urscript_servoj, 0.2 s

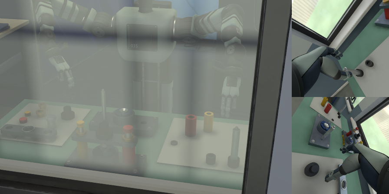R joints 155 59 23 117 32 -23 -84, 450 -252 174, 0 0 -100, 59 80 0, 81, tips 13 -11 103, 20 89 104, 5 90 105, -8 34 55. L joints 128 44 36 64 39 -22 -60, 637 416 206, 0 0 -100, -100 2 0, 54, tips 13 -6 104, 20 -72 105, 5 -72 105, -9 -34 56. Torso joints 737. Base. Camera 1944 450 844, -88 -21 -42, -23 97 -1
servoj([2.6997, 1.0376, 0.4054, 2.0457, 0.5602, -0.4022, -1.4721]) # right
rq_move(0) # right
set_thumb([0.013, -0.011, 0.103]) # right
set_index([0.020, 0.089, 0.104]) # right
set_middle([0.005, 0.090, 0.105]) # right
set_ring([-0.008, 0.034, 0.055]) # right
servoj([2.2415, 0.7595, 0.6288, 1.1199, 0.6894, -0.3780, -1.0519]) # left
rq_move(85) # left
set_thumb([0.013, -0.006, 0.104]) # left
set_index([0.020, -0.072, 0.105]) # left
set_middle([0.005, -0.072, 0.105]) # left
set_ring([-0.009, -0.034, 0.056]) # left
set_torso([0.737])
set_base([0.000, 0.000, 0.0000])

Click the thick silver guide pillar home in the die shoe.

servoj([2.7007, 1.0383, 0.4048, 2.0461, 0.5610, -0.4027, -1.4725]) # right
set_thumb([0.013, -0.010, 0.103]) # right
servoj([2.1646, 0.7313, 0.6027, 0.9514, 0.6345, -0.4764, -1.0946]) # left
rq_move(84) # left
set_index([0.019, -0.073, 0.105]) # left
set_middle([0.005, -0.073, 0.105]) # left
set_ring([-0.009, -0.034, 0.055]) # left
